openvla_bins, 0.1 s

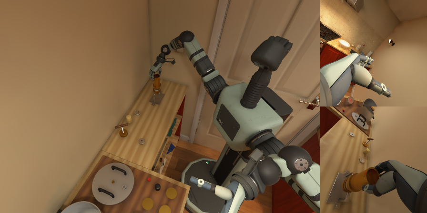R -27 -210 1339, 1 67 75, -78 47 -41, 39, tips 14 14 104, 18 67 105, 4 63 105, -10 57 102. L 75 212 409, -99 -9 6, 11 -77 62, 81, tips 13 10 103, 18 -89 104, 3 -89 105, -11 -90 102. Base. Camera 1078, 0 -66 -75

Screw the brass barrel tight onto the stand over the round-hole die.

128 128 128 128 128 128 74 128 128 128 128 128 128 128 128 128 128 128 128 128 128 128 128 128 128 255 128 128 128 128 128 128 128 128 128 128 128 128 128 128 128
